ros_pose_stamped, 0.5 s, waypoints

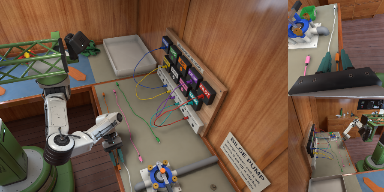R 546 -332 858, 9 -74 -67, -99 -13 0, 33. Base. Camera 453 -827 1865, 28 64 -71, 94 -34 5
pose: {position: {x: 0.5460, y: -0.3317, z: 0.8584}, orientation: {x: 0.687, y: -0.602, z: 0.306, w: 0.270}}
gripper: {position: 0.0325}
base: {forward: 0.0000, left: 0.0000, turn_left: 0.000}

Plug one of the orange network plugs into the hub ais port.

pose: {position: {x: 0.5474, y: -0.3348, z: 0.8196}, orientation: {x: 0.687, y: -0.602, z: 0.306, w: 0.270}}
base: {forward: 0.0002, left: -0.0001, turn_left: 0.000}
